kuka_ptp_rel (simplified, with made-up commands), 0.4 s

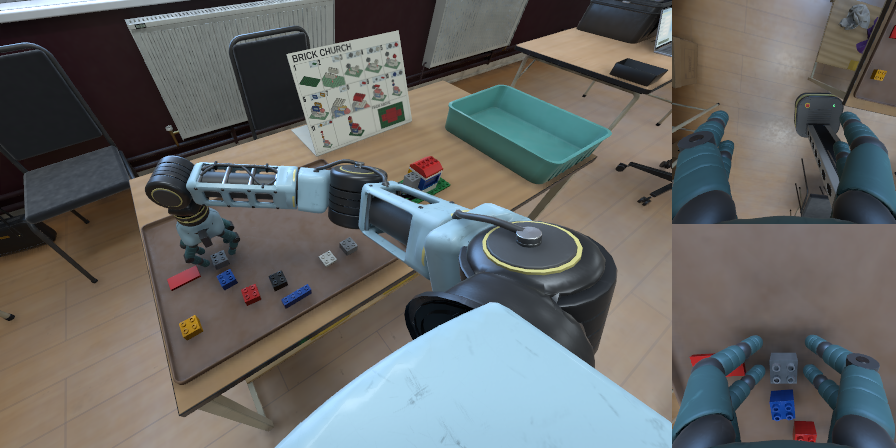R joints 64 20 -68 72 59 -92 149, 561 -104 29, 8 -2 -100, -21 -98 0, 43, tips 18 -30 131, 19 30 131, -19 30 131, -19 -30 131. L joints 142 71 -116 108 -67 108 -54, 397 340 314, 0 0 -100, 0 -100 0, 112, tips 19 66 131, 19 -66 131, -19 -66 131, -19 66 131. Torso joints 660. Head -44 50. Camera 109 -52 556, 46 -45 -77, -70 -72 0

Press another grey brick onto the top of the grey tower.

R: PTP_REL {A1 0.01, A2 -0.10, A3 0.01, A4 -0.30, A5 -0.03, A6 0.10, A7 -0.18}
R: GRIP(43.1)
